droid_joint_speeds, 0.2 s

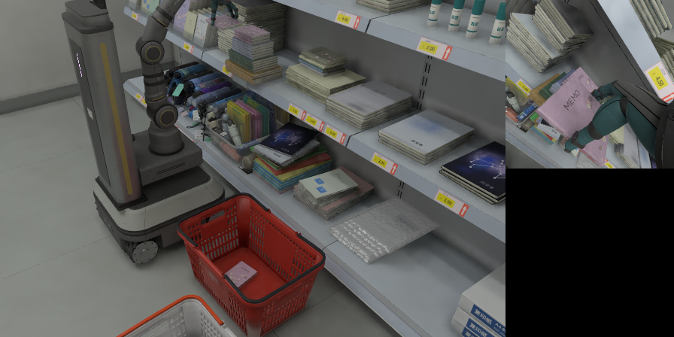R joints 3 -11 -7 55 1 98 -10, 336 -42 858, 2 -7 -100, 100 -2 2, 81, tips 12 -9 104, 18 89 104, 3 88 105. Torso joints 11. Base. Camera -603 -1554 1378, 48 68 -56, 81 -58 0

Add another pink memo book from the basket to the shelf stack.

[-0.02, 0.23, 0.02, 0.14, 0.04, -0.50, 0.07, 0.14, 0.000, 0.000, 0.000, 0.000, 0.000, 0.000, 0.000, 0.000, 0.000, 0.000, 0.000, 0.000, 0.00]
